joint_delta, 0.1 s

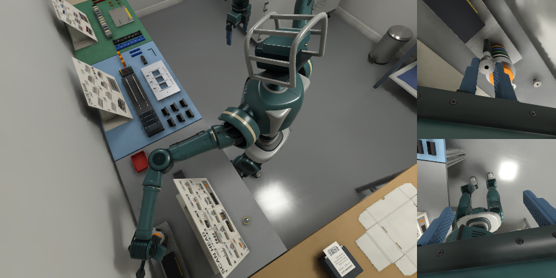R joints 154 35 -111 102 -37 99 -118, 324 -139 1352, 0 0 -100, 0 -100 0, 110. L joints 93 61 95 66 85 84 159, 24 762 1028, 0 0 -100, 97 26 0, 24. Torso joints 486. Base. Camera -155 575 2004, 32 -31 -90, -76 -65 -5

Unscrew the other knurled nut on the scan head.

L510502497498492496256510 B500500500
